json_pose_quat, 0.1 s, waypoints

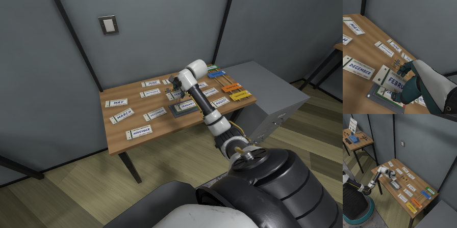R 523 -420 152, 0 0 -100, 98 -18 0, 52, tips 14 12 125, 24 79 126, 7 79 125, -10 43 57, -22 41 52. Base. Head -34 49. Camera 69 -50 662, 52 -37 -77, -56 -83 1
{"arm": {"position": [0.523, -0.420, 0.152], "rotation": [0.001, 0.768, 0.641, -0.001], "gripper": 0.052, "thumb": [0.014, 0.012, 0.125], "index": [0.024, 0.079, 0.126], "middle": [0.007, 0.079, 0.125], "ring": [-0.010, 0.043, 0.057], "little": [-0.022, 0.041, 0.052]}, "base": [0.000, 0.000, 0.000], "head": [-0.598, 0.849]}

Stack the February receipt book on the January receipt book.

{"arm": {"position": [0.523, -0.419, 0.140], "rotation": [0.000, 0.767, 0.642, -0.001], "gripper": 0.037, "thumb": [0.016, 0.020, 0.123], "index": [0.024, 0.075, 0.125], "middle": [0.007, 0.075, 0.124], "ring": [-0.010, 0.043, 0.056], "little": [-0.021, 0.040, 0.052]}, "base": [0.001, 0.000, 0.000], "head": [-0.597, 0.849]}
